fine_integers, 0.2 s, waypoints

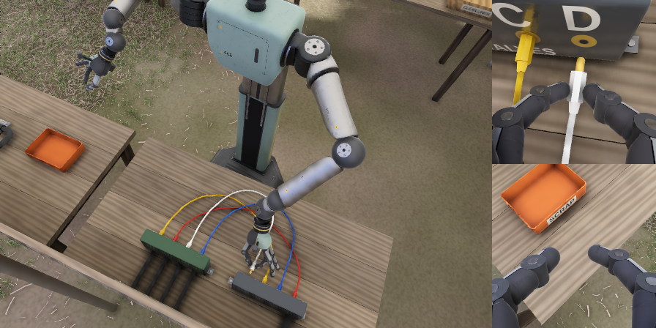R 399 -582 1108, 58 -41 -71, -57 -82 1, 25, tips 0 -22 145, 23 102 129, 0 21 147, -23 101 131. L 643 374 902, 63 23 -74, 17 -97 -15, 10, tips 0 17 144, 23 -78 145, 0 -11 146, -23 -87 141. Base. Camera 949 424 2148, -46 -20 -86, -49 87 6
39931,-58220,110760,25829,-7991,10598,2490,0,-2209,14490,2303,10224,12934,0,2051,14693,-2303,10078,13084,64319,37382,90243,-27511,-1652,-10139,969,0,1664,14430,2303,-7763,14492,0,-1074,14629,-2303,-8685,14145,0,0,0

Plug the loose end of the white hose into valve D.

39915,-58158,110796,25836,-7938,10671,2472,0,-2195,14493,2303,10248,12943,0,2041,14698,-2303,10311,12872,64454,37469,90219,-27470,-1849,-10153,50,0,638,14025,2303,-7783,14503,0,560,13902,-2303,-8822,14055,-18,3,3
